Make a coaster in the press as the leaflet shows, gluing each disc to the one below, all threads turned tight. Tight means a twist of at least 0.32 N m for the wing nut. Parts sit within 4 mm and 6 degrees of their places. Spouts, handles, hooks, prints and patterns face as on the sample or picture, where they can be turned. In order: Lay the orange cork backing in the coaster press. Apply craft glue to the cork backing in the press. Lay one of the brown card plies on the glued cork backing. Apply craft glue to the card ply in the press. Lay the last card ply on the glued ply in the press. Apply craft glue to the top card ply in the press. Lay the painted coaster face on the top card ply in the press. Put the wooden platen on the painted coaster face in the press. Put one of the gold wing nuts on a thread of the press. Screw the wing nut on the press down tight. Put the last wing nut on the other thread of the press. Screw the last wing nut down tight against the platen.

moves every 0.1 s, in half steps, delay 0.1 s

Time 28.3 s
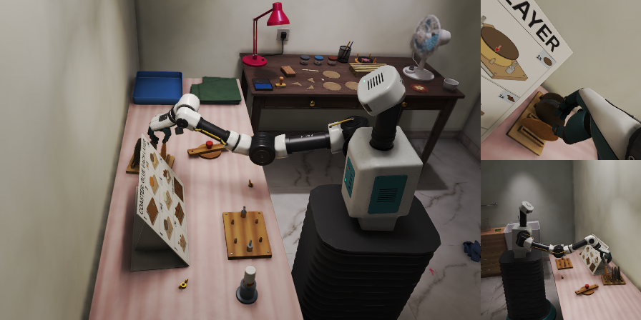C538 R440734573497597526400496504013t515532625i524561626m506561626r490540566l478539560e538714542

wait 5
R502496498
hold
R502496500
hold
hold
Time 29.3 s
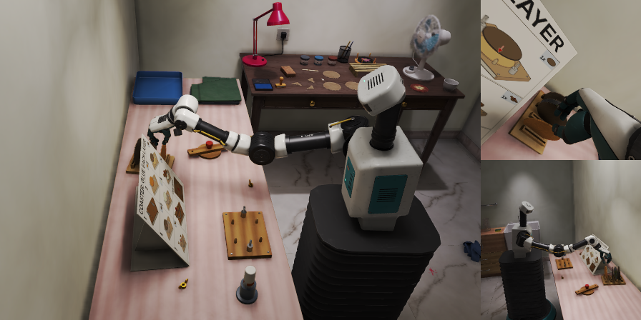C538 R440734573498596526400497504013t515532625i524561626m506561626r490540566l478539560e537713541

R504500498
R506506501
R508514505
R507518509
R507520509
R507522507
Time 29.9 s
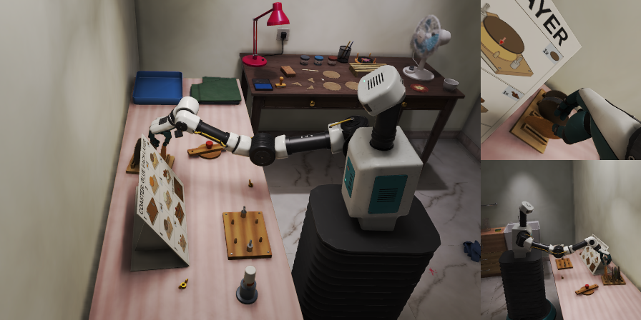C538 R440737574498596526400497504013t515532625i524561626m506561626r490540566l478539560e538715542

R506522504
R504520504t500506500i500494500m500494500
R502514502
R504510500t500506500i500494500m500494500
Rt500505500i500494500m500494500
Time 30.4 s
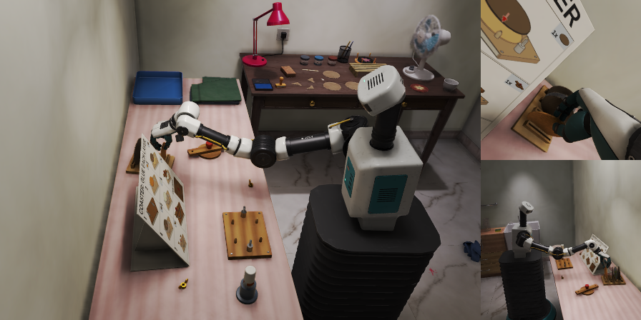C538 R441743576498596526400497504005t515536625i524557626m506557626r490540566l478539560e539718543

Rt500505500i500495500
R502496498t501509497i499495498m500496498
Rt503526488i497488494m499489493r500501498l501500498
Rt506540476i495482489m498482487r500500497
Rt506542473i494479488m498480486l501500497
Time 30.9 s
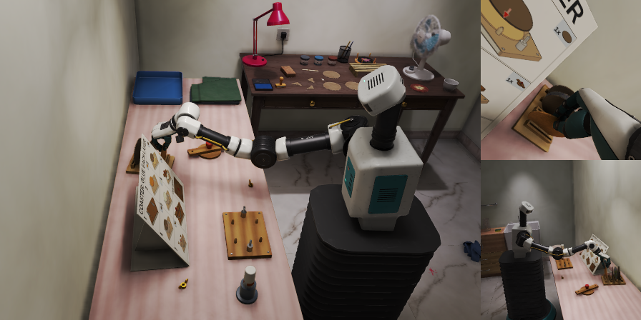C538 R441744576498596526400497504000t515540625i524553626m506553626r490540565l478539559e540718543

Ri494478489m498479487r500500497
Ri495477489r500500497l501500498
Rt506540475l501500498
Ri494477488m497479486r500500497l500500498
hold
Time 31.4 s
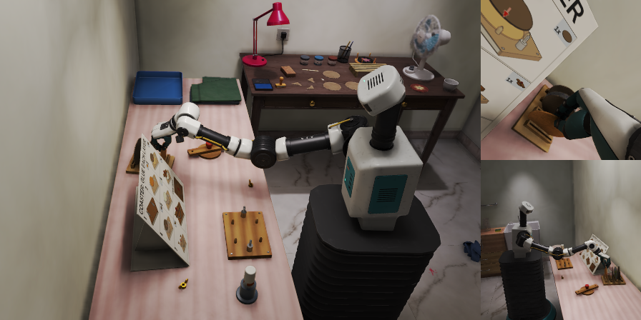C538 R441744576498596526400497504000t515542624i523553626m507553625r490540561l479540556e540719543

Rr500501497l500500498
hold
Rr500501498l500501498
hold
R504492496
R504486496r500501499l500501499
R504474498
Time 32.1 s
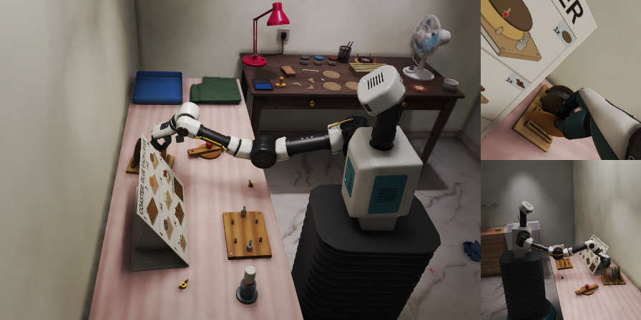C538 R441743576498596526400497504000t516541624i525553626m507553625r490541557l478541552e540719543

R502458498
R502440498m497479487r499501499l500501499
R502426498498500498500
R502416498
R502408498
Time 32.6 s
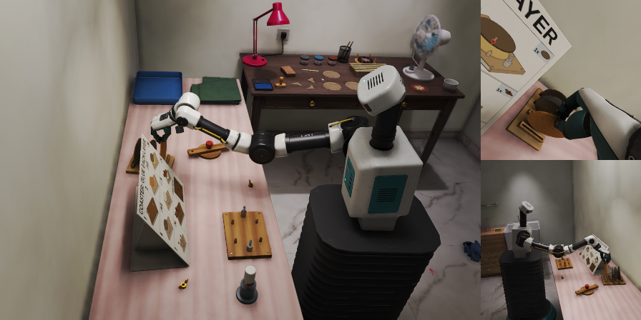C538 R441732576499597526400497504000t516541624i525553626m507553625r490542556l478542551e538714543

R504408498502502502500
R508412499502502504500
R520432504501504510500
R533456509500506520500
R549482514500508528500
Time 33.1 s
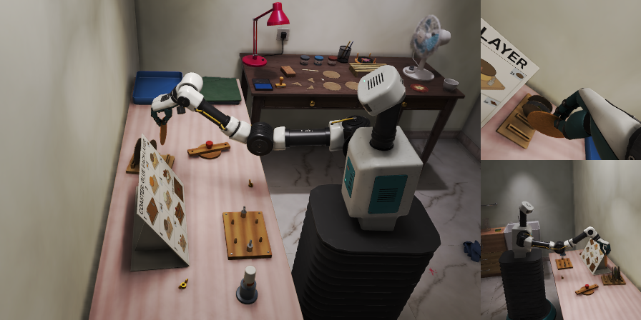C538 R443713577495596526400493506000t516541624i525553626m507553625r490542556l478542551e535704543

R563492515499508534500
R573496512501508536500
R582498509501506538500
R584498507501506536500
R588498508503504536500
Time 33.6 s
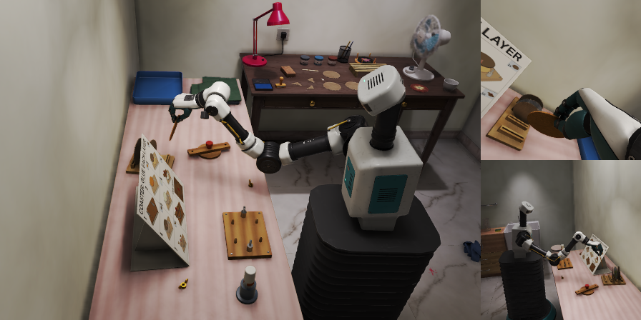C538 R458711580468591527408464512000t516542624i525553626m507553625r490542556l478542551e547730550

R578496505503504530500
R558496501502502522500
R532494499501500512500
R514496499
R504496498500500502500
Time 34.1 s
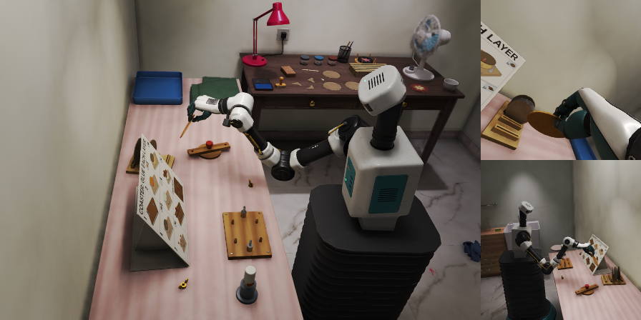C538 R471711582451582529417446513000t516542624i525553626m507553625r490542556l478542551e563745558

hold
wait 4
R500498498
hold
hold
hold
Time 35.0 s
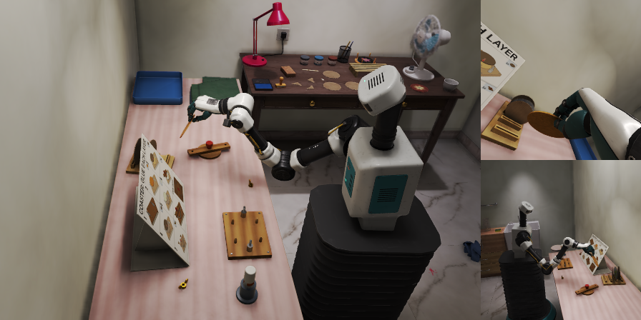C538 R471711582451582529417446513000t516542624i525553626m507553625r490542556l478542551e564746559

B498501502
B491505510
B481511523
B470516536
B460521546
Rt507540475i493477487r500501500 B452525555
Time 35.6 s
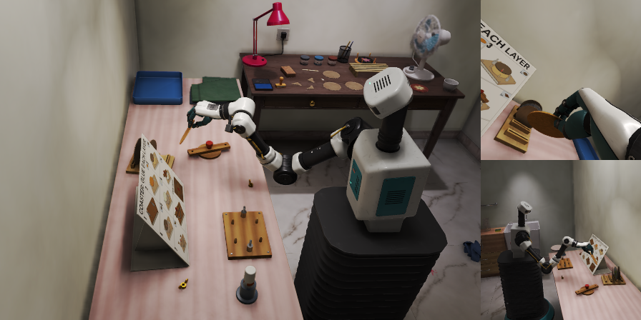C538 R472712569450582526416446508000t516542624i525553626m507553625r490542556l478542551e567746551

B446527561
B442529567
B441529569
B442529568
B443528565
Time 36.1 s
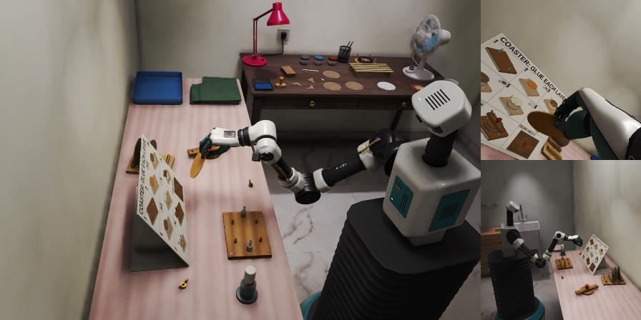C538 R489711519445582514417446489000t516541624i524553625m507553625r490543556l478542551e584746524

B449525558
B456523552
B465519542
B475514530
B485508517
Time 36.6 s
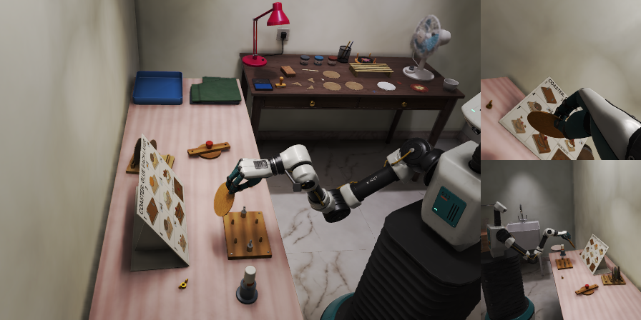C538 R512711479443582502421446472000t516541624i524553625m507553625r490543556l478542551e604746503

hold
hold
hold
hold
hold
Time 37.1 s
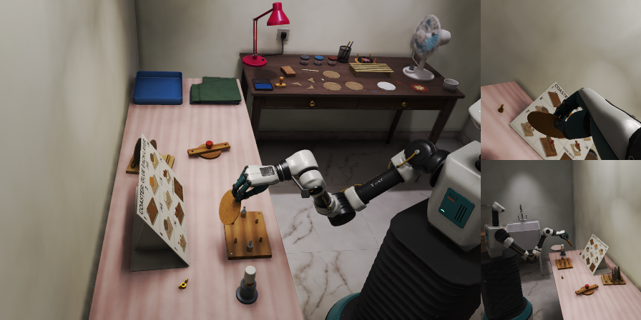C538 R515712474443582501421446469000t516541624i524553625m507553625r490543556l478542551e607746501

hold
hold
hold
R506502503498502504500
R511510509495506508500
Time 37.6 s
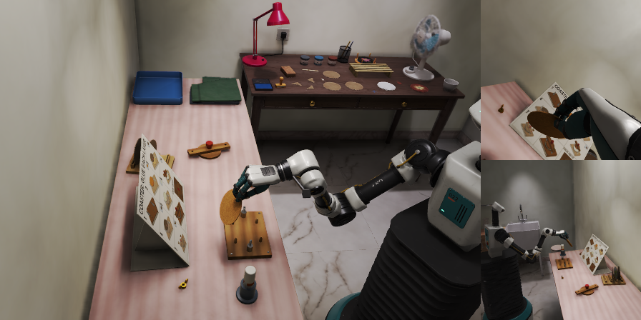C538 R515711473443582501422446469000t516541624i524553625m507553625r490543556l478542551e607746500

R518524520491510515500
R525536530486514523500
R535550539484516527500
R542558544481516531500
R547560542483512531500
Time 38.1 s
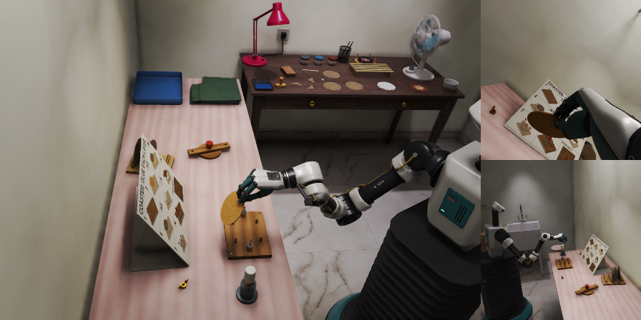C538 R519718479432574499428433482000t516541624i524553625m507553625r490543556l478542551e619755511

R549560540485508529500
R547556536488506525500
R546556530490502521500
R544554524494498518500
R542552522497496516500
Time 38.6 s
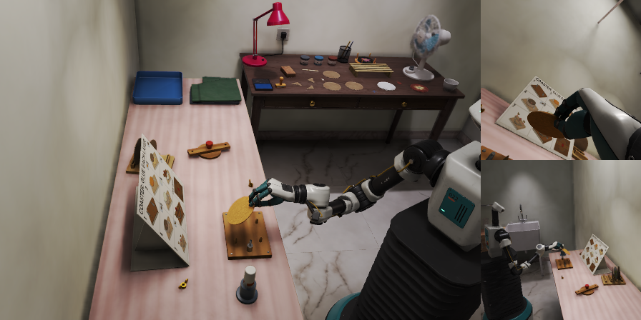C538 R529732488417556496444417495000t516541624i524553625m507553625r490543556l478542551e641759535

R538550519497496514500
R535548515497494512500
R527536510497494508500
R518522506497494506500
R508508503
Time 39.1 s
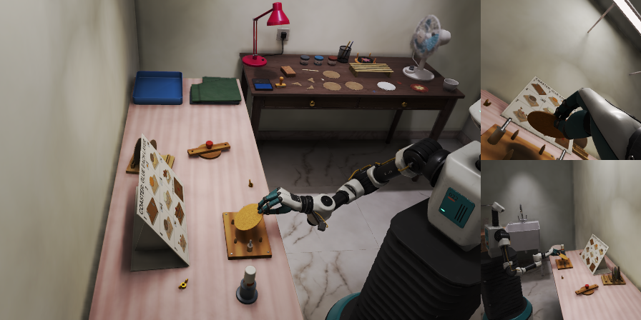C538 R538744493412546491454411495000t516541624i524553625m507553625r490543556l478542551e649752552

hold
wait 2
R502496498
R500500498
R498506496
R492516495502502500500
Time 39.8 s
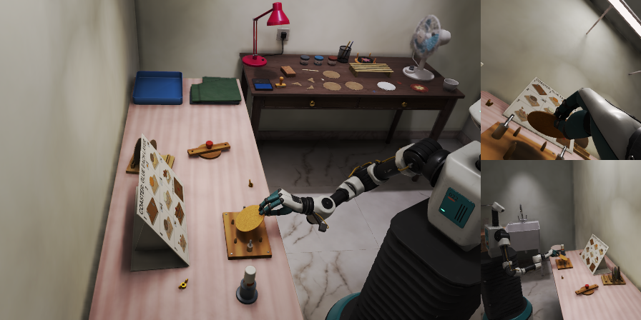C538 R538746493411545490455411495000t516541624i524553625m507553625r490543556l478542551e650751554

R488524495
R488528495
R492528495
R498524496
R500516498
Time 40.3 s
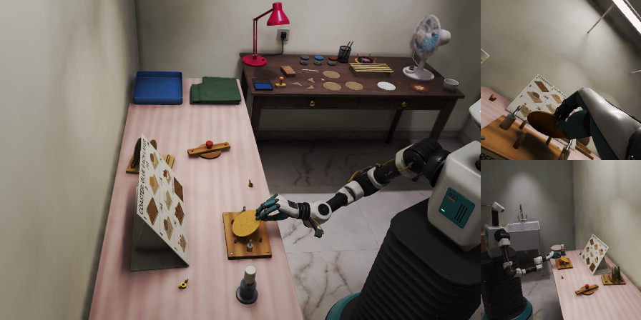C538 R536752493411545491455411495000t516541624i524553625m507553625r490543556l478542551e650754550

R500508498500500496500t503522491i497488495m499489494
R500502500501500488500t500501500i500499500m500499500
R500500498502500480500t500498500i500502500m500502500
R498502500503500470500t500497499i500504500m500504500
R496504500503500464500t500491499i500511500m500510499r500499502l500499501
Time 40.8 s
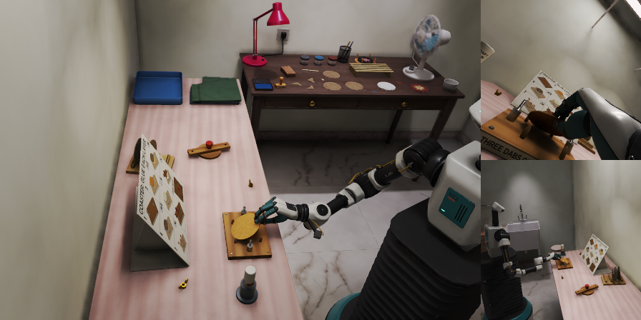C538 R536755493415551491449414494000t516539625i525554626m507554626r490543556l478542551e650755548

R494506497501500462500t499483499i499517499m500518499r501497503l501498505
R496508498503500462500t499486500i499513500m499513500r500499505l500499503
R498512496503500462500t499492501i499507500r500499504l501498505
R498516496505500460500t500499501m499500501r499501505l500500503
R498518496503500460500i500499500r500499505
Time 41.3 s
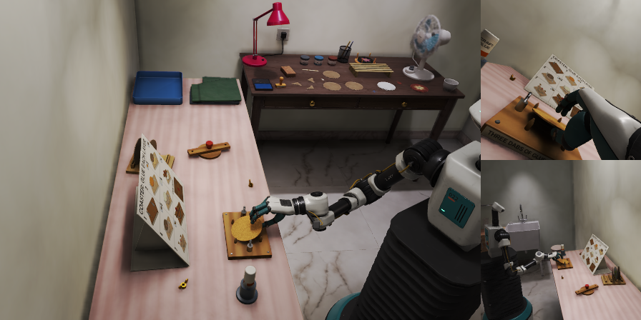C538 R535759493435575493425434492031t515523624i524570625m506570625r490541560l478540555e649758542

R498514498503500464500r500499504l500500502
R500510498502500472500
R504506498502500482500r500500501
R512506499r500500501l501500501
R516502501
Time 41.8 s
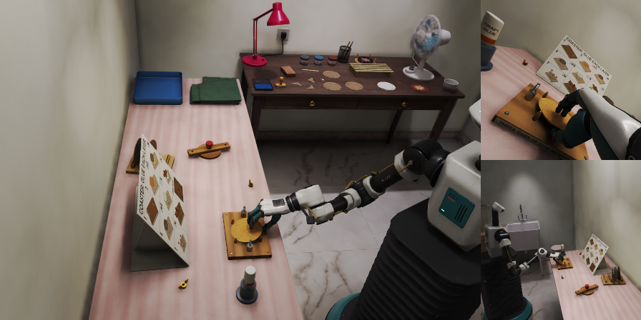C538 R535764492457590495410457491029t515525625i523569625m506569626r490540565l478540558e642758538

R518498502
R520492502t500496500l500499501
R522484502502500504500
R526470502501500510500
R530456503498500518500t499500500
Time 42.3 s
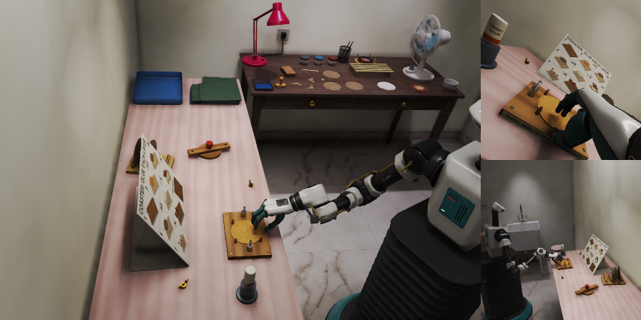C538 R539763493457590495410457491030t515524624i523569625m506569626r490540566l478539560e644758541

R530450501498500522500t500501500
R528454500498500522500
R520466500499500516500
R510482499
hold
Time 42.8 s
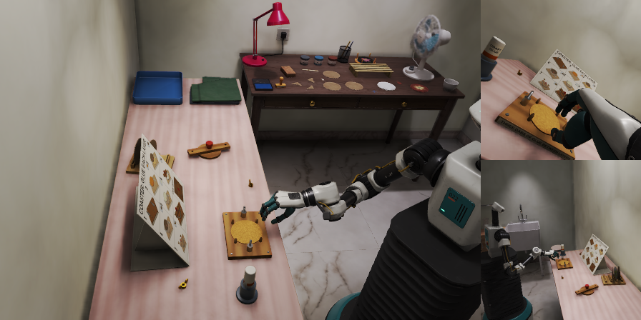C538 R545753494444583494418444491030t515524624i523569625m506569626r490540566l478539560e650755548

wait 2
R502496498
hold
R501496494498498500500t500492500i500508500m500508500
R495494490494498497500
R486490477489496493500
R477488462481496488500
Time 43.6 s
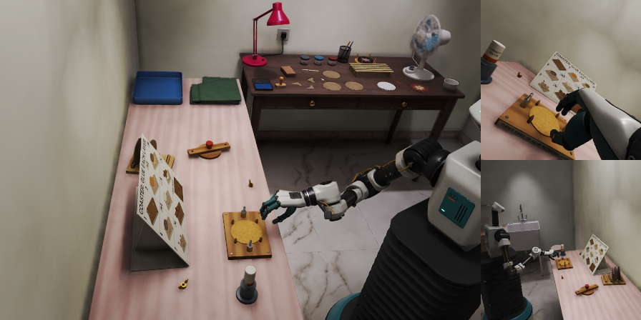C538 R545753493444582492418443492040t515519624i524575626m506575626r490540566l478539560e649755548

R470484447473494484500
R467484439470492479500
R465482435468490477500
R466480433468490477500
R466480431470490477500
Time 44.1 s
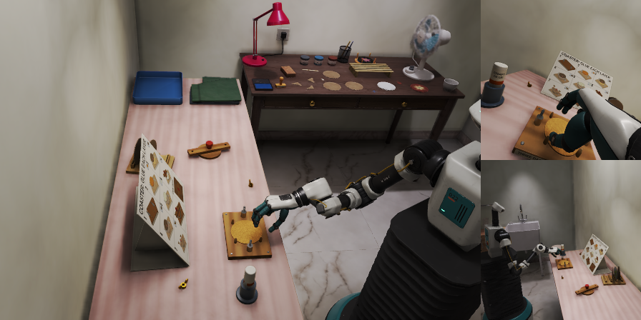C538 R538750480458586472411455498045t515517624i524577625m506577626r490540566l478539560e639759535

R466478429472488476500
R466480427472488474500
R468480429472488474500
R470480429472488474500
R472478429474486474500
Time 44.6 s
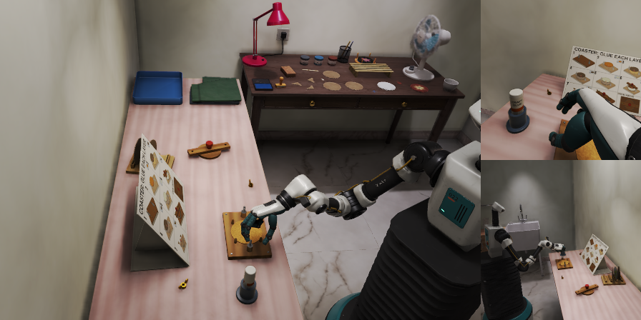C538 R531746462481583448403476498045t515517624i524577625m506577626r490540566l478539560e624757519

R474478430476486474500
R476480432478486474500
R481482444482490478500
R487486461487494485500
R496490480493496493500
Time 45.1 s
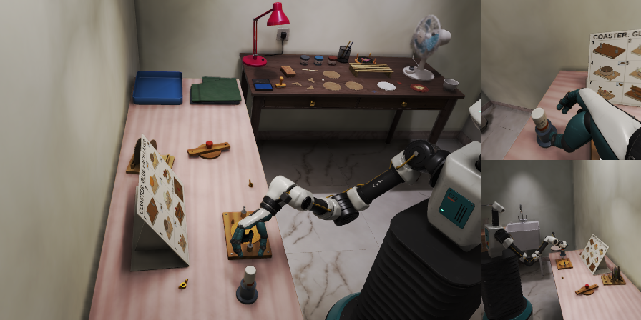C538 R525742445505573432401497489045t515517624i524577625m506577626r490540566l478539560e612750505

R501494492496498498500
hold
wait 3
R502498500
hold
hold
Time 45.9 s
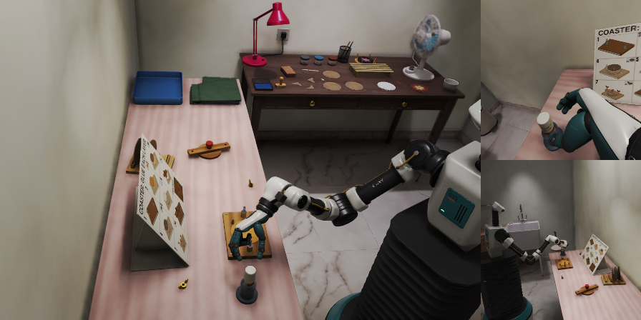C538 R524741442509571430401500488045t515517624i524577625m506577626r490540566l478539560e610749504

hold
R503502494
R503508488
R504518478
R504526472
R507528470
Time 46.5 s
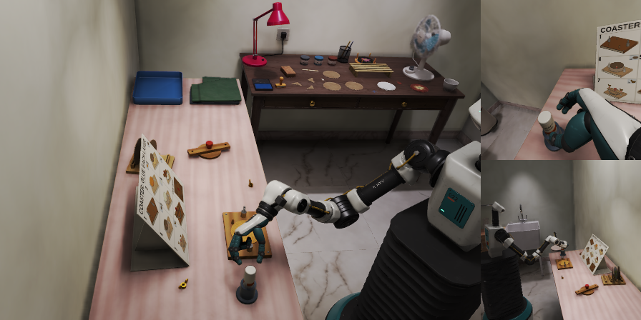C538 R524744439509571430401500488045t515517624i524577625m506577626r490540566l478539560e611749502

R506524472
R504520474
R504518476t500506500i500495500m500494500
R504514482
R505508488i500495500
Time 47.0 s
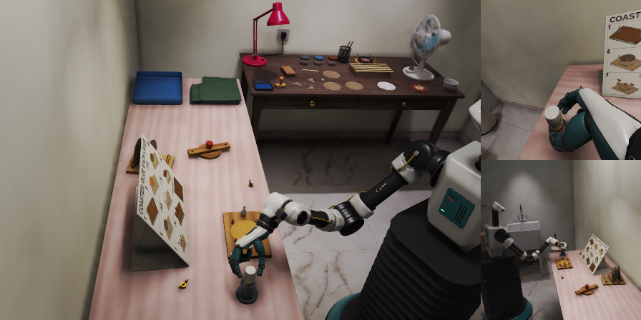C538 R525751433509571430401500488041t515519624i524575626m506574626r490540566l478539560e615751495

R504502494t500504500i500495500m500494500
Rt500503500i500495500m500494500
R502496498t500503500i500495500m500494500
Rt500504500i500495500m500494500
Rt500499500i500497500m500499499
Rt500505499i500498499m500497498r500500499l501500499
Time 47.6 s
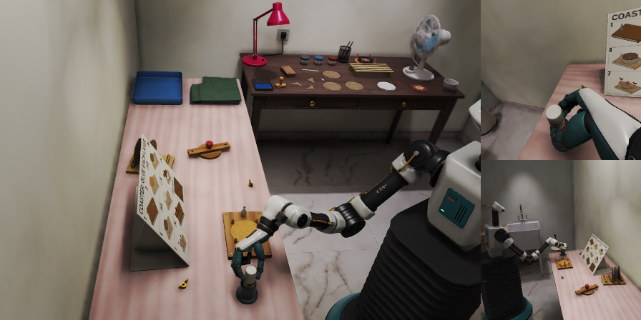C538 R525752432509571430401500488028t515524624i524567626m506566626r490540566l478539560e615752494

Rt501510498i499496499m500496498r500500497l501501498
Rt501515497i499495499m500494498l501501497
Rt501513497i499495499r500500497
R502488500t501513497i499493498m500492498r500500497l501500498
R502480500r500500497l500500498
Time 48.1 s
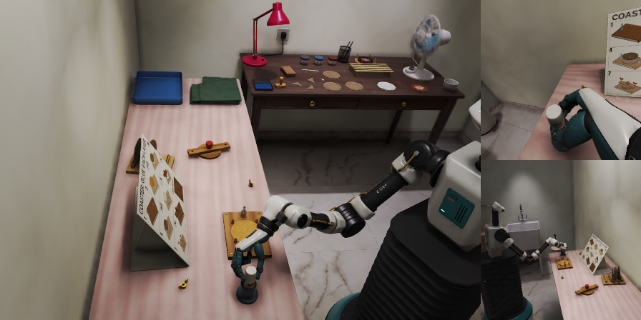C538 R525752432509571430401500488026t515525624i523567626m506566625r490540563l479540557e615752494

R502462500r500500497l500500498
R502450500r500500497l500500498
R502438502
R499436510502498502500r500501497l500501498
R493440532504492502500
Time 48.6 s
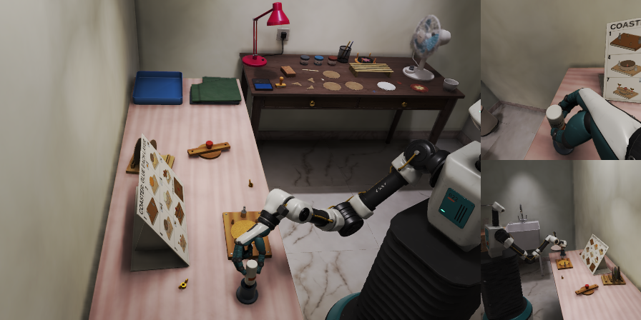C538 R525744432509571430401500488026t515525624i523566625m506565626r490540559l479540554e613750493

R485448555504486502500
R479466580506480503500r500501499l500501498
R478480594506476503500
R481496603506474503500
R485504605506474501500r499501499
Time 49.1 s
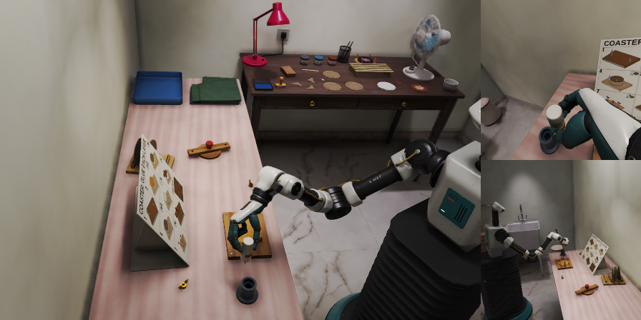C538 R521734447516574434403499476026t515525624i523566625m506565626r490541557l478541551e603741508

R493512606504476500500
R499516606502476500500
R509520605498476498500
R519518604496474496500
R528516597492474495500
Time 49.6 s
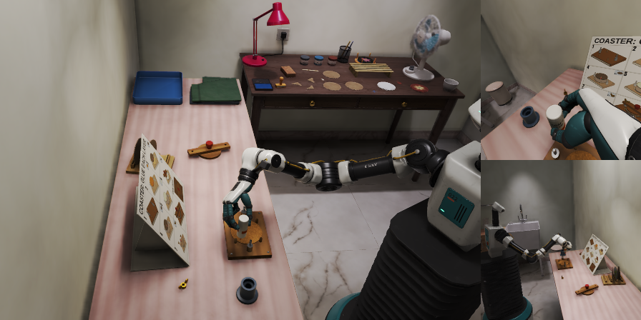C538 R519738473529575441410500456026t515525624i523566625m506565626r490542556l478542551e600731531

R533514585492476495500
R529510565494482497500
R521504540496490498500
R513500517
hold
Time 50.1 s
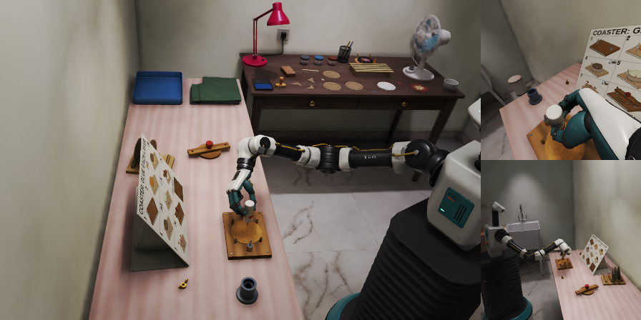C538 R525742492541571443419500441026t515525624i523566625m506565626r490542556l478542551e602724545

hold
R502496498
hold
R500500502
R497506506
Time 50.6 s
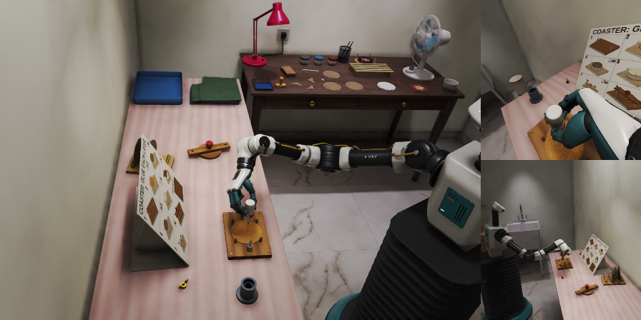C538 R525742493542571443419500441026t515525624i523566625m506565626r490542556l478542551e603723545

R493516511
R488526517
R486530519
R491530515
R495522508502498502500
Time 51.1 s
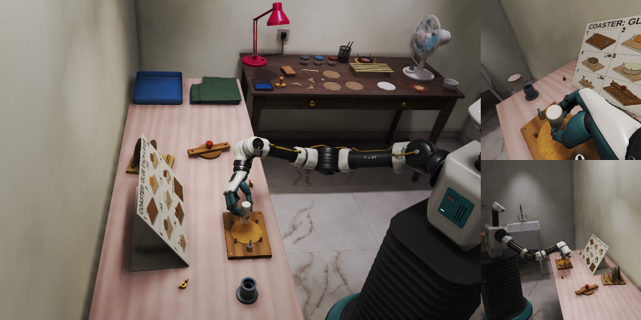C538 R522748496542570443419500441026t515525624i523566625m506565626r490542556l478542551e601724542

R502516502
R504506498
hold
R505490492
R504482482
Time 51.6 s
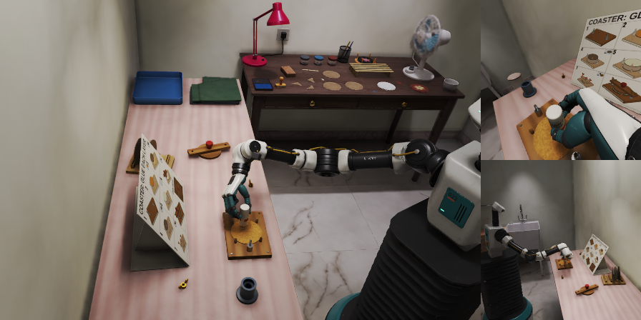C538 R522751497542571444420500440026t515525624i523566625m506565626r490542556l478542551e600724540

R505480466
R508486451
R510498451
R507508464
R506510482
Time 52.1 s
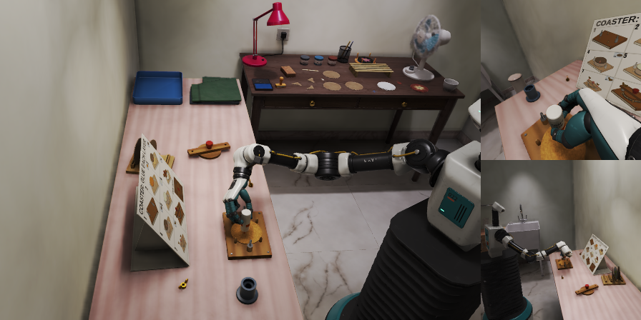C538 R523750488542571444420500440026t515525624i523566625m506565626r490542556l478542551e601727538

hold
R508494503
R517482512
R530480521500502500500
R544486530
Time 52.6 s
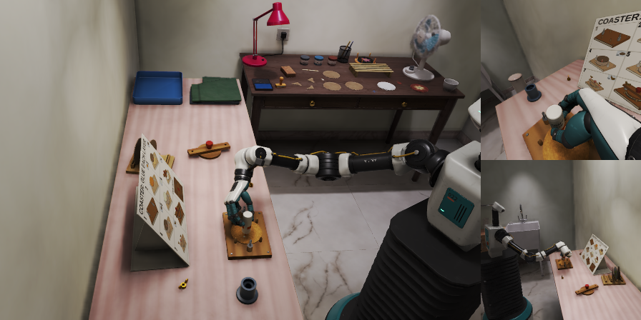C538 R524750488542571444420500440026t515525624i523566625m506565626r490542556l478542551e602728539

R544500528
R530508521
R515510509
hold
R500492498
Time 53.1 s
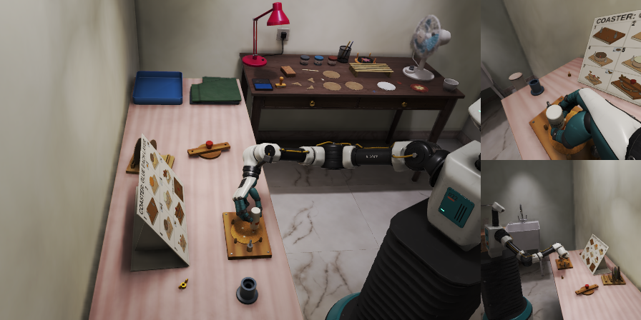C538 R531751493542571444419500441026t515525624i523566625m506565626r490542556l478542551e608726551

R494474497
R476456494
R451444488
R435442482
R435448480
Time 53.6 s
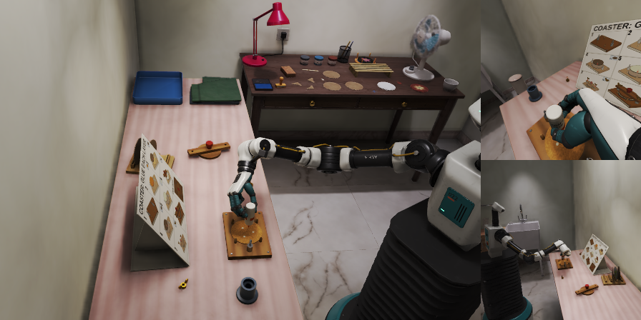C538 R524743491542571443419500441026t515525624i523566625m506565626r490542556l478542551e603725545

R449458486
R469470491
R486482495
R498490498
hold
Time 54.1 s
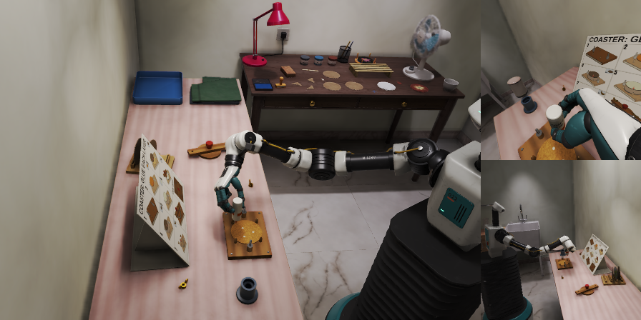C538 R514737489542571443419500441026t515525624i523566625m506565626r490542556l478542551e592718529

hold
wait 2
R506494499
Rt500514497i500494499r500501499
hold
R504496500500498500500
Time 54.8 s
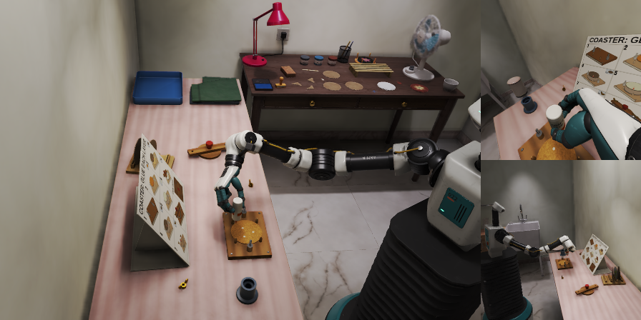C538 R514736489542571443419500441026t515525624i524566626m506565626r490542556l478542551e592718529

hold
hold
R505496486500502500500
R507496470502504500500
R507502440502506500500
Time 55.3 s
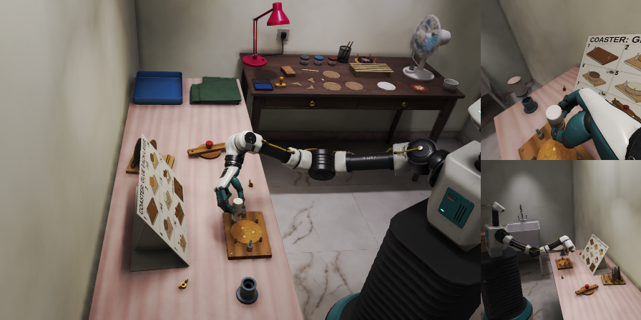C538 R514736487542571443419501441026t515525624i524566626m506565626r490543556l478542551e592718529

R507504416504510498500
R511506397502514498500
R515506391502516498500
R520506389500518500500
R521506391498518502500
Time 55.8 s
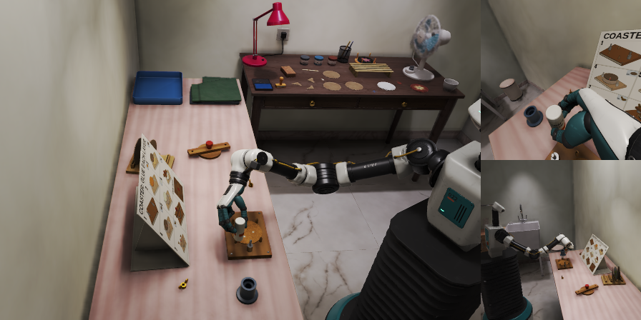C538 R516739466537572441414503449026t515525624i524566626m506565626r490543556l478542551e595728521

R525506398496518502500
R524506406496518502500
R520502429496516502500
R516500455498510502500
R510496479t502514496
